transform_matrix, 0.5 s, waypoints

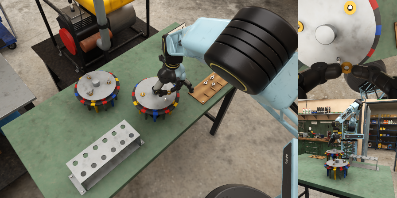R 642 -267 196, 0 0 -100, -73 -68 0, 15, tips 0 -22 158, 30 100 174, 0 17 160, -30 100 173. Base. Camera 499 382 1036, 21 -56 -80, -94 -35 0
matrix: 0.683 -0.731 0.002 0.642 -0.731 -0.683 0.004 -0.267 -0.002 -0.004 -1.000 0.196; gripper: 0.015; thumb: 0.000 -0.022 0.158; index: 0.030 0.100 0.174; middle: 0.000 0.017 0.160; ring: -0.030 0.100 0.173
base: 0.000 0.000 0.000

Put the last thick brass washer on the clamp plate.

matrix: 0.657 -0.754 0.002 0.652 -0.754 -0.657 0.004 -0.249 -0.002 -0.004 -1.000 0.185; gripper: 0.000; thumb: 0.000 -0.018 0.156; index: 0.030 0.100 0.173; middle: 0.000 0.012 0.158
